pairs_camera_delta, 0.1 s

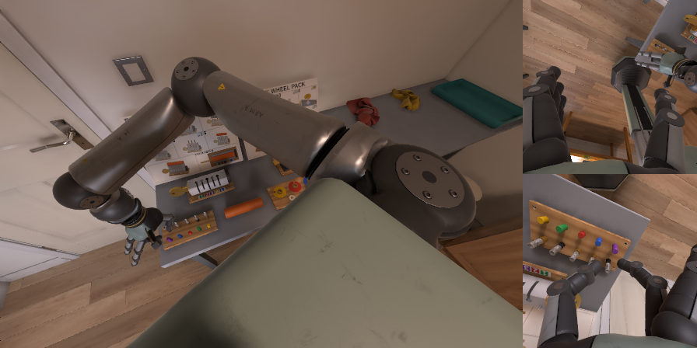R -328 196 581, 1 56 83, -67 62 -41, 21, tips 0 -21 145, 23 103 129, 0 18 146, -23 103 129. L -506 132 224, 0 56 83, 75 -55 37, 126, tips 0 76 145, 23 -74 147, 0 -74 147, -23 -74 147. Base. Head -41 56. Camera 690, 0 -56 -83

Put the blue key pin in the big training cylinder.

R: position x=-1 y=+7 z=+13 rotation rx=+0.0 ry=-0.4 rz=+0.2 grip=-1 thumb thumb_x=+0 thumb_y=+0 thumb_z=+0 index index_x=+0 index_y=+1 index_z=+0 middle middle_x=+0 middle_y=+0 middle_z=+1 ring ring_x=+0 ring_y=+1 ring_z=+0 | L: position x=+1 y=-1 z=+0 rotation rx=+0.0 ry=+0.0 rz=+0.1 | base forward=+0 left=+0 turn_left=+0.0
